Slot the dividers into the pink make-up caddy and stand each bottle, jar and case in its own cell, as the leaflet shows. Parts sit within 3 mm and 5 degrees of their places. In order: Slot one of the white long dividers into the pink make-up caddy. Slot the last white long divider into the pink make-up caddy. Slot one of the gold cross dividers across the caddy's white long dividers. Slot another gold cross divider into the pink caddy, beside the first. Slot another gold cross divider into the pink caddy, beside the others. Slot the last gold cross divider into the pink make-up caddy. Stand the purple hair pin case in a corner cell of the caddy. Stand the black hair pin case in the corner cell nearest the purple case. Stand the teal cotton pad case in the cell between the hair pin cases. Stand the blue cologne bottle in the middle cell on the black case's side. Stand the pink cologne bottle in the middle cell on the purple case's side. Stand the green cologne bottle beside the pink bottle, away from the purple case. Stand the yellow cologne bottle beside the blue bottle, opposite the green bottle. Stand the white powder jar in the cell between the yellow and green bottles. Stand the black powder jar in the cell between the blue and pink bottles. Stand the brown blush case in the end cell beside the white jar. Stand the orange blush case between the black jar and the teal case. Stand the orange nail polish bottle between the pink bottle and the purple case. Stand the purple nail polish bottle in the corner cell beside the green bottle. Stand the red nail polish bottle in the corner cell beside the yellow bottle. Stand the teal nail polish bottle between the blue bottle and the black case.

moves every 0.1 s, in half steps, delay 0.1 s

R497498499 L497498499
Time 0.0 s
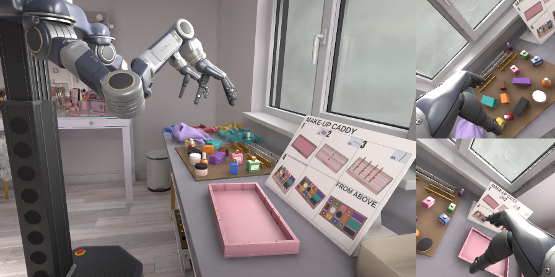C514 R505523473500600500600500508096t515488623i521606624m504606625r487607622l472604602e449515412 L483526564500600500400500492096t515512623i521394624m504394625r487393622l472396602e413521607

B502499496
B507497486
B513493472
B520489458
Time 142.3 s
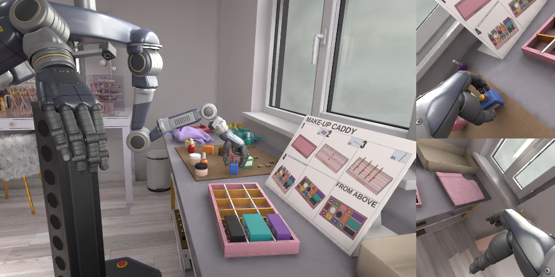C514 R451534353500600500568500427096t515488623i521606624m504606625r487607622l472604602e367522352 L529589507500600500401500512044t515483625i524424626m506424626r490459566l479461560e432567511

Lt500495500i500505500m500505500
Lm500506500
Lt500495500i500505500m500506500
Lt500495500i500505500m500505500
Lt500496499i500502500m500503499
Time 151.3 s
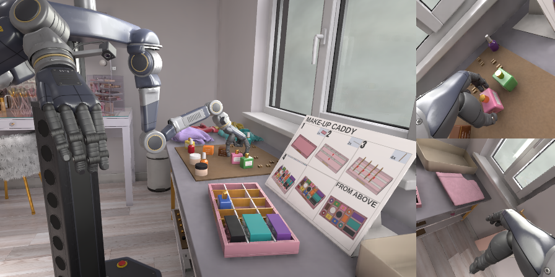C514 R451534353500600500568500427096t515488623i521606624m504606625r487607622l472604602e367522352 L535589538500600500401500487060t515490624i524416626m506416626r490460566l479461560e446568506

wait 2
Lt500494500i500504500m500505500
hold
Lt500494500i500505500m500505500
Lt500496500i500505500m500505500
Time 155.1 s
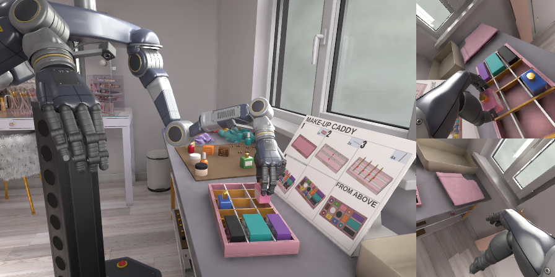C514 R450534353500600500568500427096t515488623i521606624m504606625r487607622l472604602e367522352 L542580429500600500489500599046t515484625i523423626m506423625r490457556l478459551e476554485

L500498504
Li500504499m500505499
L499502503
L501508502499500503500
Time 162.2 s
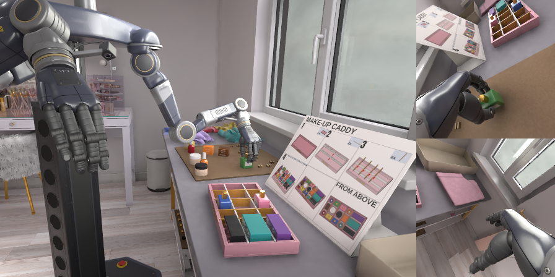C514 R451534353500600500568500427096t515488623i521606624m504606625r487607622l472604602e367522352 L544589524500600500457500590033t515478624i524429625m506430626r490460566l478461559e475560512

Lt500489498i499505499m500506498r500500498l501500499
Lt502477493i498510497m500512495r500500497l501500497
Lt502475492i498512497m500513495r500500497
L498494501t502477493i499512497m499513495r500500497l501500497
L500484500t501480494i499511497m499512496r500500497
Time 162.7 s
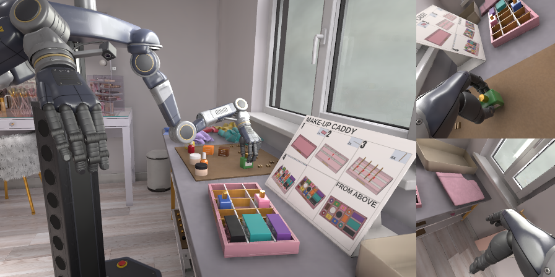C514 R451534353500600500568500427096t515488623i521606624m504606625r487607622l472604602e367522352 L544590524500600500457500590029t516475624i523431625m506431625r490460564l479461557e475560512

L500472491500496500500t501482495r500500497l500500498
L496464475500488500500t501484496i499509498m500510497r500500497l500500498
L495462449500478500500t501485496i500508498m500509497l500500498
L495464424500466500500t500486497i500507499m500508498r500499497l500499498
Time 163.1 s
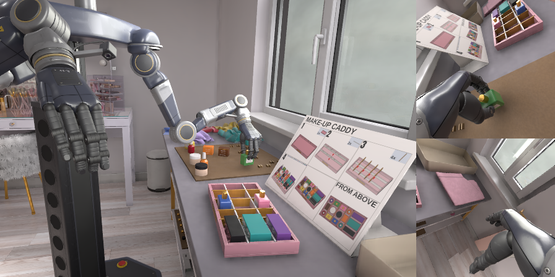C514 R451534353500600500568500427096t515488623i521606624m504606625r487607622l472604602e367522352 L544584522500600500453500588029t516475624i523432625m506431625r490460560l479461554e475560511

L494472403500456500500t500487497i499506499l500499498
L491480388500450500500t500488497i499506499m500507498
L492484381499446498500t500489498i499505499r500499499l500499499
L493486380499444498500t500490498m500506498
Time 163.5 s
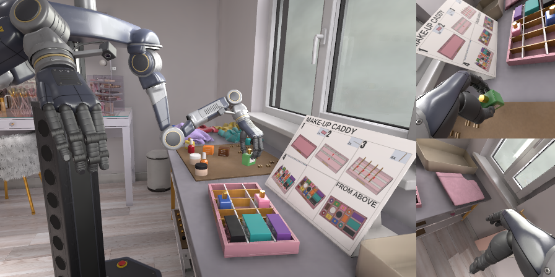C514 R451534353500600500568500427096t515488623i521606624m504606625r487607622l472604602e367522352 L543578501499600501428499569030t515476624i524432625m506431626r490459557l479460552e463564503

L493486378497444499500i500504499r499499499l500499499
L493486378497444499500t500491498m500505498r499499499
L493486380500444500500r500499499
L493488385500446500500r500499499e517486449
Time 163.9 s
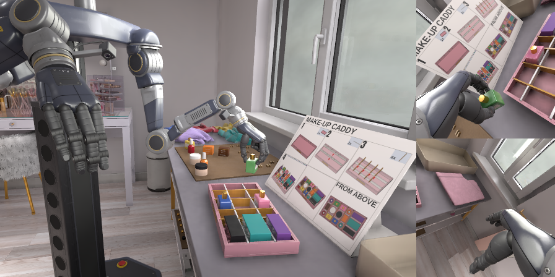C514 R450534353500600500568500427096t515488623i521606624m504606625r487607622l472604602e367522352 L541576473500600500406500533030t515476624i524432625m506431626r490458556l478458551e455566499

L494492398499452498500t501490498
L494498416499460498500t501489498m499506498
L496502444498472501500
L498506470498486501500
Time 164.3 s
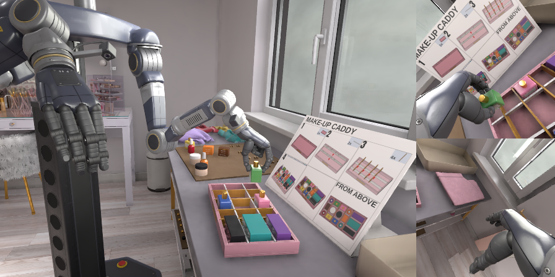C514 R451534352500600500568500427096t515488623i521606624m504606625r487607622l472604602e367522352 L540574450500600501400500497030t515476624i524432625m506431626r490457556l478458551e458563489

L498506487500494500500i499505499
hold
hold
hold
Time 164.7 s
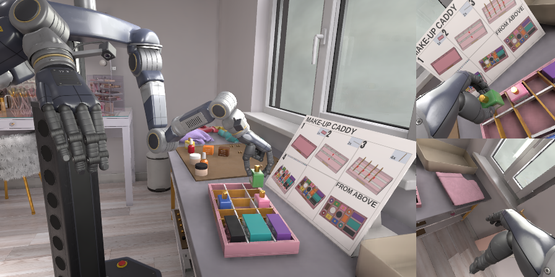C514 R450534352500600500568500427096t515488623i521606624m504606625r487607622l472604602e367522352 L540575445500600501401500490030t515476624i524432625m506431626r490457556l478458551e459561486

hold
hold
L500498504
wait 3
L499510503497498499500
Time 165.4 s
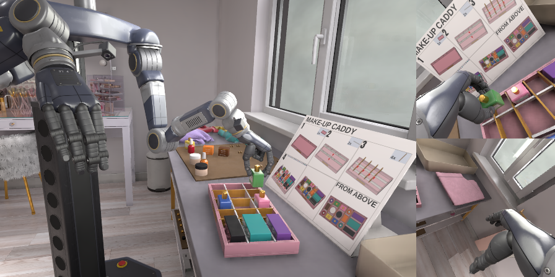C514 R450534353500600500568500427096t515488623i521606624m504606625r487607622l472604602e367522352 L540575445500600501401500490030t515476624i524432625m506431626r490457556l478458551e459561486

L499524503
L498538501498498501500
L500548500498498501500
L499546503
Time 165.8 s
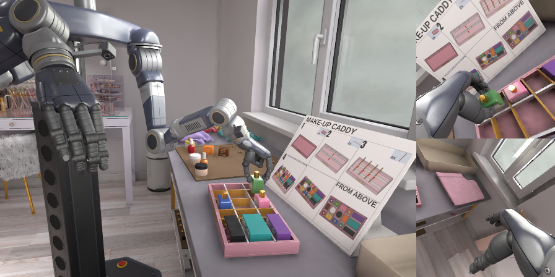C514 R450534353500600500568500427096t515488623i521606624m504606625r487607622l472604602e367522352 L540582445500600499401500488030t515476624i524432625m506431626r490457556l478458551e458562488

L499536503
L499522503
L499510503
hold
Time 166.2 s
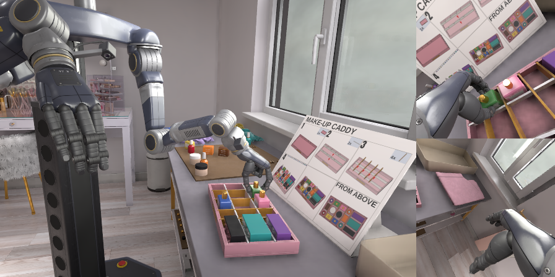C514 R450534353500600500568500427096t515488623i521606624m504606625r487607622l472604602e367522352 L540590445500600499401499488030t515476624i524432625m506431625r490457556l478458551e456564490

hold
L499500503t500492498i500503499m500504499
Lt500497500i500501500m500502500
Lt500501500i500499500m500499500
Lt500502500i500498500m500498500
Lt500503500i500497500m500497500
Lt500504500i500496500m500496500
Lt500504500i500495500m500494500r500500503l500501504
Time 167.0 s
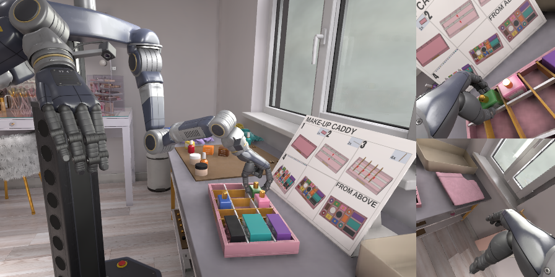C514 R450534353500600500568500427096t515488623i521606624m504606625r487607622l472604602e367522352 L540590445500600499401499488036t515479624i524429625m506428626r490457556l478458551e456564490

Li500496500r500501503l500501503
Lr500502507l501502505
Lr500501503l500501502
Lr500500502l500500502
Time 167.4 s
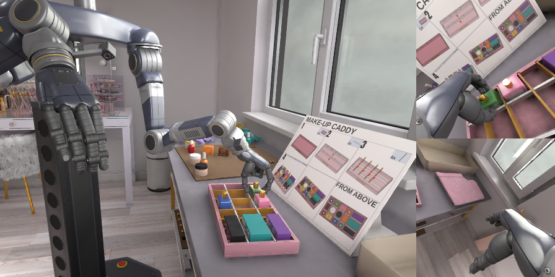C514 R450534353500600500568500427096t515488623i521606624m504606625r487607622l472604602e367522352 L540590445500600499401500488044t515482624i524424625m506423626r490459561l478460555e456564490

L499488503r500500502l500500502
L497478508r500500503
L496468527500498500500l501500502
L494460550500494500500r500500502l501500502
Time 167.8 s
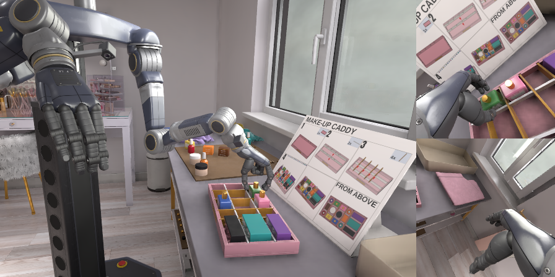C514 R450534352500600500568500427096t515488623i521606624m504606625r487607622l472604602e367522352 L540586446500600499401500488044t515483624i524424625m506423626r490459564l478460557e456563490

L490458579500492500500
L488462600500490500500
L484468615500488500500r500501501
L483470623501488502500
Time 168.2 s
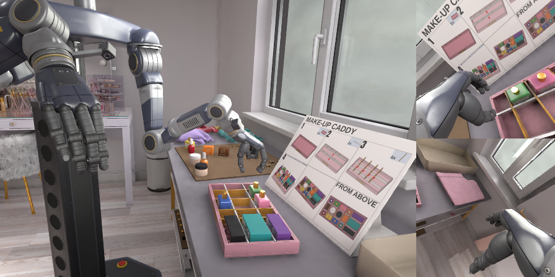C514 R450534353500600500568500427096t515488623i521606624m504606625r487607622l472604602e367522352 L537577468500600499402500480044t515483624i524424625m506423626r490459566l479460559e452566497

L482472625501488502500
L481474626500488500500
L474478623500488500500
L464482619501488502500
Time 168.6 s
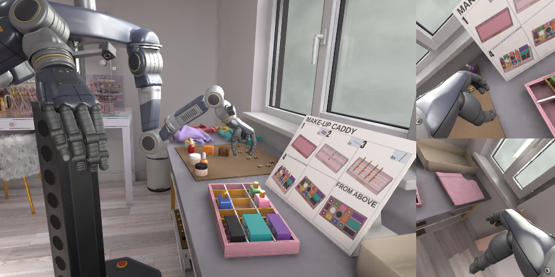C514 R451534353500600500568500427096t515488623i521606624m504606625r487607622l472604602e367522352 L534572493500600499404500472044t515483624i524424625m506423626r490460566l479460559e448567501

L451488616501488502500
L443494614502488499500
L438498612502486499500
L433500612501486502500
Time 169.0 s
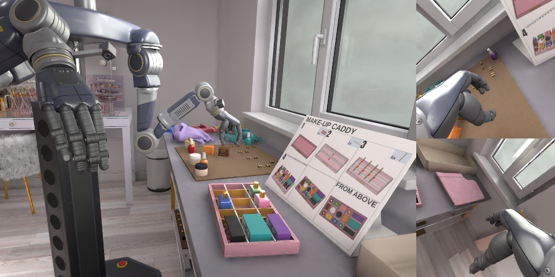C514 R450534353500600500568500427096t515488623i521606624m504606625r487607622l472604602e367522352 L521569521500600499408500462044t515483624i524424625m506423626r490460566l479460559e437568508

L432500610501488502500
L432500610500488500500
L432500610500488500500
L432500610500488500500
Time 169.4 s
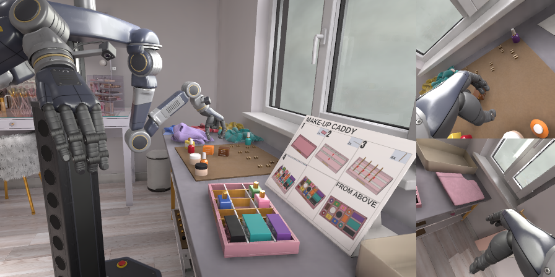C514 R450534353500600500568500427096t515488623i521606624m504606625r487607622l472604602e367522352 L508569543500600499411500454044t515483624i524424625m506423626r490460566l479460559e430567509

L432500610501486502500
L432500610503486501500
L432502610502488499500
L433502607500488500500
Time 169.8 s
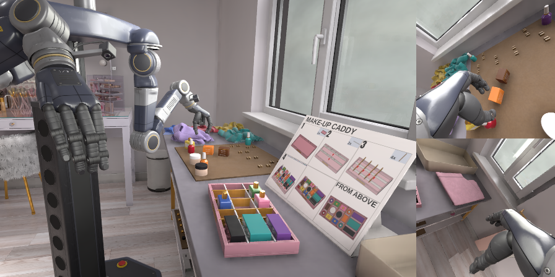C514 R451534353500600500568500427096t515488623i521606624m504606625r487607622l472604602e368522352 L491569571501600500417500445044t515483624i524424625m506423626r490460566l479460559e445568506

L439510598501488502500
L447518587501490502500
L461528564501494502500
L475534539501496502500
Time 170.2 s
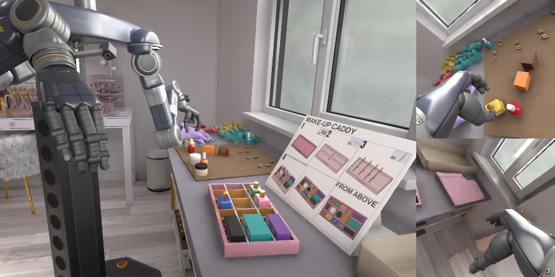C514 R451534353500600500568500427096t515488623i521606624m504606625r487607622l472604602e367522352 L480572588501600499421500439044t515483624i524424625m506423626r490460566l479460559e461565513

L487532518e493504495
L496524506e489506488
L498512501e490504489
Le495502494
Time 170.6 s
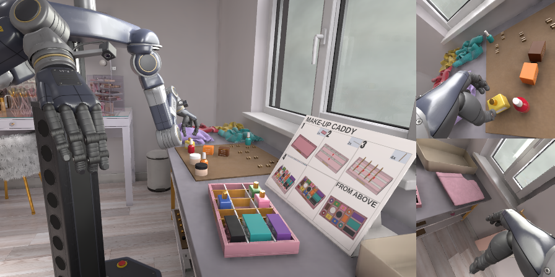C514 R451534353500600500568500427096t515488623i521606624m504606625r487607622l472604602e368522352 L478579592500600499421500438044t515483624i524424625m506423626r490460566l479460559e461565513

hold
L501500502
hold
L501506502502502499500
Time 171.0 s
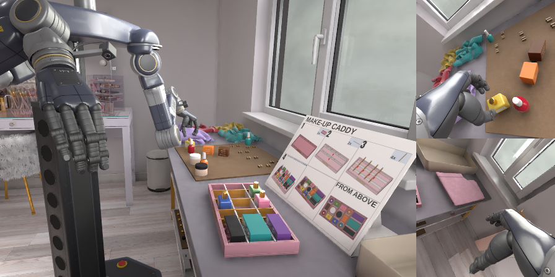C514 R451534353500600500568500427096t515488623i521606624m504606625r487607622l472604602e368522352 L478579592500600499421500438044t515483624i524424625m506423626r490460566l479460559e461565513

L500514500502504499500
L500524500500504500500
L499532503500504500500
L499534503
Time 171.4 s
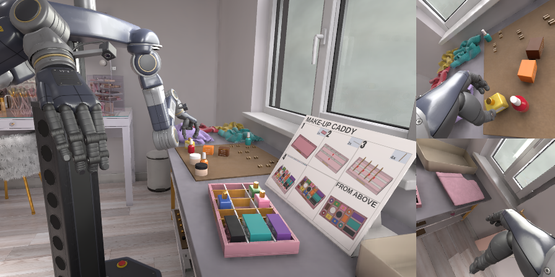C514 R451534353500600500568500427096t515488623i521606624m504606625r487607622l472604602e368522352 L479583592500600500420500440044t515483624i524424625m506423626r490460566l479460559e458566512

L498532501
L498522501
L498514501
hold
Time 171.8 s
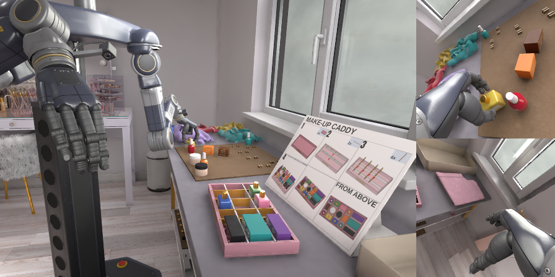C514 R451534353500600500568500427096t515488623i521606624m504606625r487607622l472604602e368522352 L478589592500600500419500441044t515483624i524424625m506423626r490460566l479460559e453567509

hold
hold
Lt500495500i500505500m500506500
hold
Lt500495500i500505500m500506500
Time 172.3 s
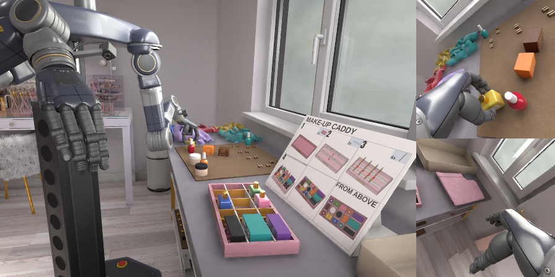C514 R451534353500600500568500427096t515488623i521606624m504606625r487607622l472604602e368522352 L478589592500600500419500441039t515480625i524427625m506426626r490460566l479460559e452567509

Lt500496500i500505500m500505500
Lt500497499i500502500m500502499
Lt501487497i499505498m500506497r500499498l500500498
Lt502479494i499509497m500509496r500500497
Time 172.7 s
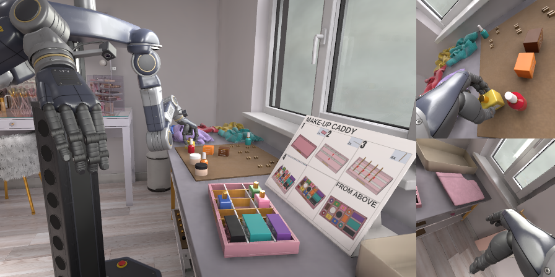C514 R451534353500600500568500427096t515488623i521606624m504606625r487607622l472604602e368522352 L478589592500600500419500441032t515477624i524431626m506431625r490460566l479460559e452567509

Lt501479494i499509497m500510496r500500497l501500497
Lt501477493i499511497m500512496r500500497e516498501
Li499512497r500500497l501499498e538494499
Lt502478494r500500497l500500498e554488500
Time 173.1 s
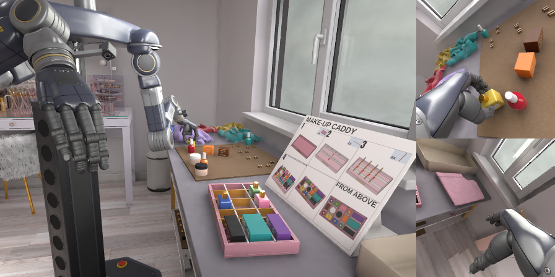C514 R451534353500600500568500427096t515488623i521606624m504606625r487607622l472604602e368522352 L478589592500600500420500441029t515475624i524432625m506431625r490460562l479460556e454567509

Lt502479494i499511498m499511496r500500497l500500498e564482502
L498500501e572476504
Lt501482495i499508498m499509497r500499497l500499498e575470507
Lt501484496m500508498l500499498e577464511
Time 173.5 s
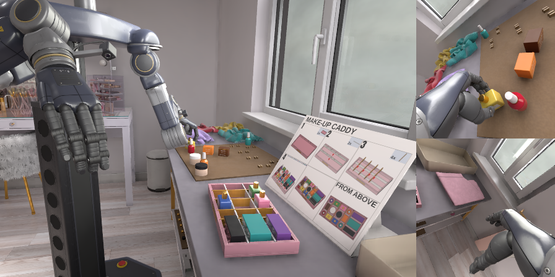C514 R451534353500600500568500427096t515488623i521606624m504606625r487607622l472604602e368522352 L478589592500600500420501441029t515476624i524432625m506432625r490460559l479460553e472561509

Lt501485496i499507498m500507498e574458514
Lt501486497i499506499r500499499l500499499e572454518
Lt501487497l500499499e569450521
Lm500507498r499499499e564444526
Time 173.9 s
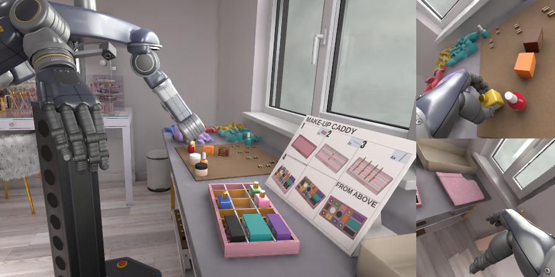C514 R451534353500600500568500427096t515488623i521606624m504606625r487607622l472604602e368522352 L478589592500600501420501441029t515476624i524432625m506431625r490459557l478459551e484554512

L498500501t501487497r499499499e561440528
Lt501488497r499498499e556438530
Lm500506498e548434534
Le543430537
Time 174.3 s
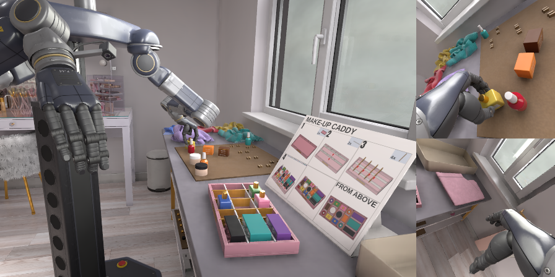C514 R451534353500600500568500427096t515488623i521606624m504606625r487607622l472604602e368522352 L478589592500600501420501441030t515476624i524432625m506431625r489457556l478458551e500537520

Le538428539
Lt501486497m499507498e532426542
Le524426544
L500496500i499507498e517432538
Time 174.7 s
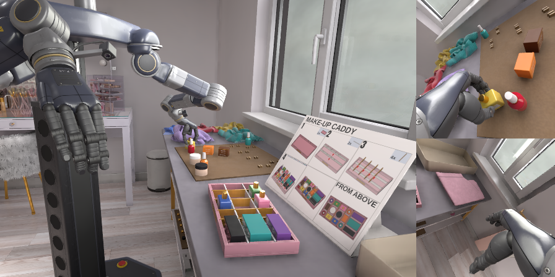C514 R451534353500600500568500427096t515488623i521606624m504606625r487607622l472604602e367522352 L478589592500600501420501441029t515476624i524432625m506431625r489457556l478458551e506525527

L500486500e508458521
L498470501e506476504
L498448501e508476498
L499428498e510466497
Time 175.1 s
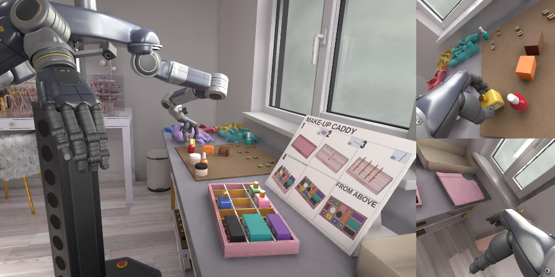C514 R451534353500600500568500427096t515488623i521606624m504606625r487607622l472604602e368522352 L478585592500600501420500441029t515476624i524432625m506432625r489457556l478458551e509514532

L497412499e509458500
L498404501e507456501
L498402501e508456498
L501406497e505454497
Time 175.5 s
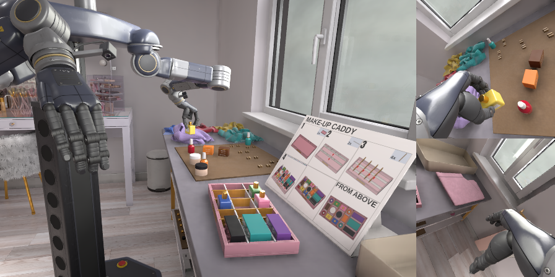C514 R451534353500600500568500427096t515488623i521606624m504606625r487607622l472604602e368522352 L478562592500600501420500441029t515476624i524432625m506432625r489457556l478458551e512503531

L508416485498502501500e509460482
L520430468498506501500e512466462
L534452443499508498500e519476430
L545472421499508498500e517482400
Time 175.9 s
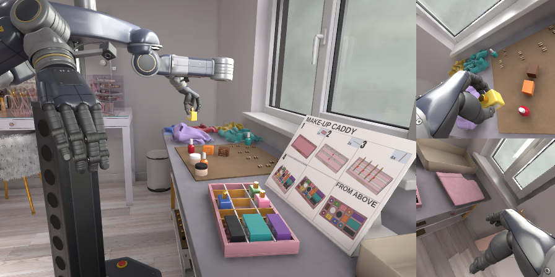C514 R451534353500600500568500427096t515488623i521606624m504606625r487607622l472604602e367522352 L482548587500600500418500443029t515476624i524432625m506432625r489457556l478458551e513496527

L557486404500510500500e507488367
L563494394500512500500e493496340
L563498390500512500500e469498327
L563498390500512500500e443514325
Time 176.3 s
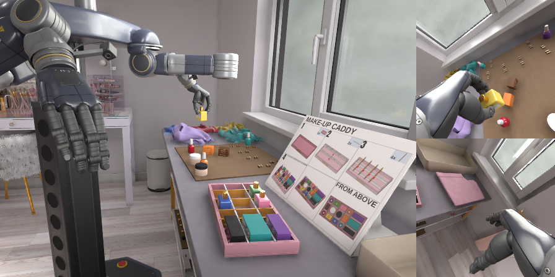C514 R451534353500600500568500427096t515488623i521606624m504606625r487607622l472604602e368522352 L495545564500600501414500449029t515476624i524432625m506432625r489457556l478458551e515494498

Re502496499 L563498390498514501500e419518330
L559496390498514501500e398506345
L549498388499512498500e375498359
L536500384499512498500e356504378
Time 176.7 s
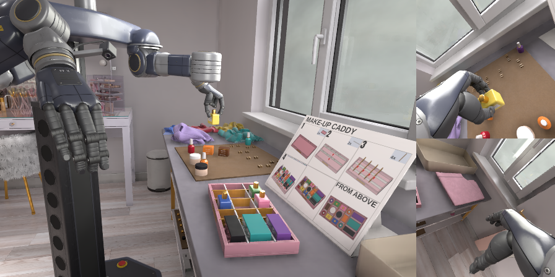C514 R451534353500600500568500427096t515488623i521606624m504606625r487607622l472604602e367522351 L509545539500600500409500458029t515476624i524432625m506432625r489457556l478458551e498496461

L521498377500514500500e337498398
L509498375500514500500e320496418
L502498374500512500500e311498445
L501498372499512498500e317498475
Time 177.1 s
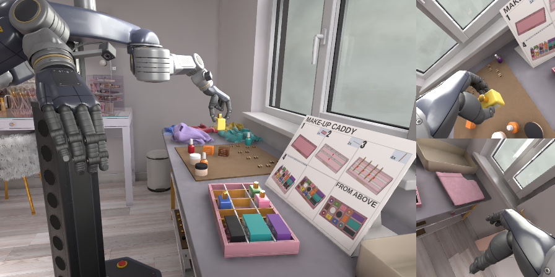C514 R450534352500600500568500427096t515488623i521606624m504606625r487607622l472604602e367522352 L513545508500600501405500468029t515476624i524432625m506432625r489457556l478458551e451496435

L499500373497514499500e340498498
L499500373498514501500e366498514
L499500373498512501500e387502521
L499500373500512500500e412506524
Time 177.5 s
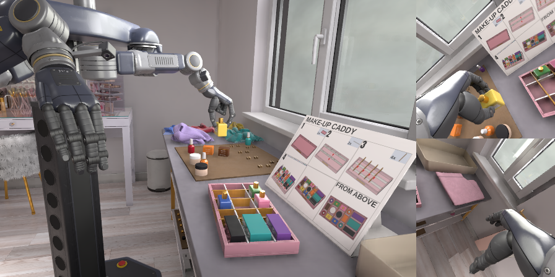C514 R450534353500600500568500427096t515488623i521606624m504606625r487607622l472604602e367522352 L513545482500600500403500477029t515476624i524432625m506432625r489457556l478458551e426496436

L499498373500512500500e435506522
L499502377498512501500e459510516
L498512394498510501500e477518512
L498526416497508499500e487522509
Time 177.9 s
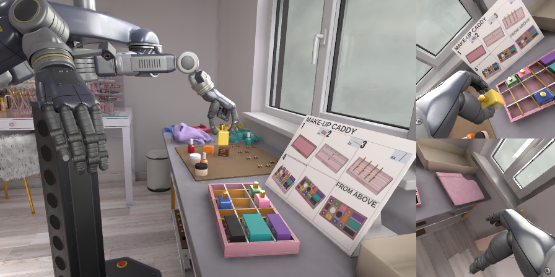C514 R450534352500600500568500427096t515488623i521606624m504606625r487607622l472604602e367522352 L512546451500600501401500486029t515476624i524432625m506432625r489457556l478458551e409499442

L499548445497506499500e492528506
L499564467e498532505
L498576487e501538506
L500580500e502542508
